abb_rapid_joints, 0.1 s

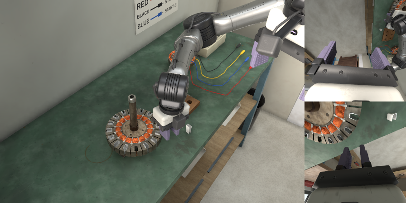R joints 64 35 -69 84 68 -93 132, 589 -223 124, 1 -1 -100, -100 -4 -1, 26. L joints 100 11 -68 79 96 -115 71, 531 11 470, 0 0 -100, 0 -100 0, 94. Torso joints 368. Base. Camera 912 208 746, -38 -63 -68, -85 52 0
T_ROB_R: MoveAbsJ [63.5,35.4,-68.6,84.0,67.7,-92.7,131.5], vmax, fine, tool0;
T_ROB_R: g_MoveTo 25.7;
T_ROB_L: MoveAbsJ [99.9,11.1,-67.9,78.9,95.6,-115.1,71.0], vmax, fine, tool0;
T_ROB_L: g_MoveTo 94.0;
Set_torso [368.1];
Set_base [0.0,0.0,0.0];

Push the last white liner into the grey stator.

T_ROB_R: MoveAbsJ [59.9,43.1,-69.5,98.4,68.7,-92.0,135.0], vmax, fine, tool0;
Set_base [0.1,-0.2,0.0];
